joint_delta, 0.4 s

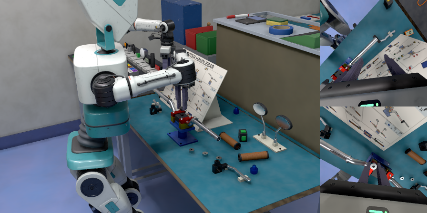R joints 96 -4 -96 81 -83 85 -136, 407 95 149, 0 0 -100, 64 -77 0, 24. L joints 124 63 -110 116 -72 97 30, 376 302 248, -4 5 -100, 35 93 3, 81. Torso joints 337. Base. Camera 40 -1574 930, 14 90 -41, 98 -17 -5

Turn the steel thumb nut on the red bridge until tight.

R508500491501509492839476
